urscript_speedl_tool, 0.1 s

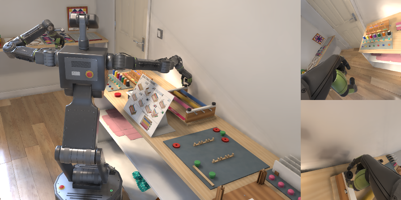R 337 928 2200, 0 100 0, 96 0 -28, 16, tips 7 25 125, 24 66 126, 7 45 69, -10 42 62, -22 41 56. L -639 689 2199, 1 100 0, -30 0 -96, 16, tips 17 -26 107, 17 -69 108, 6 -44 74, -10 -40 66, -22 -39 60. Base. Camera 1857, 3 44 90, 100 -6 0

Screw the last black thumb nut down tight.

speedl(in_tool([0.000, 0.000, 0.000, 0.00, 0.00, 0.00]), a=5) # right
rq_move(241) # right
set_thumb([0.011, 0.010, -0.009]) # right
set_index([-0.017, -0.021, -0.009]) # right
set_middle([0.000, 0.000, 0.000]) # right
set_ring([0.000, 0.000, 0.000]) # right
set_little([0.000, 0.000, 0.000]) # right
speedl(in_tool([0.000, 0.000, 0.000, 0.00, 0.00, 0.00]), a=5) # left
rq_move(213) # left
set_thumb([0.000, 0.000, 0.000]) # left
set_index([0.000, 0.000, 0.000]) # left
set_middle([0.000, 0.000, 0.000]) # left
set_ring([0.000, 0.000, 0.000]) # left
set_little([0.000, 0.000, 0.000]) # left
set_base([0.000, 0.000, 0.00])
